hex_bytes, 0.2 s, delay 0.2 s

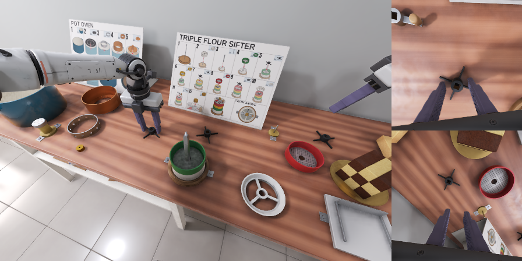R 465 322 396, -15 95 29, -90 0 -44, 32. L -181 466 430, 0 100 0, 98 0 -19, 52. Base. Camera 1287, 0 74 67, 100 0 0

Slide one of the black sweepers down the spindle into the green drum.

800800800800800800C0A800800800800800800D0B800800800
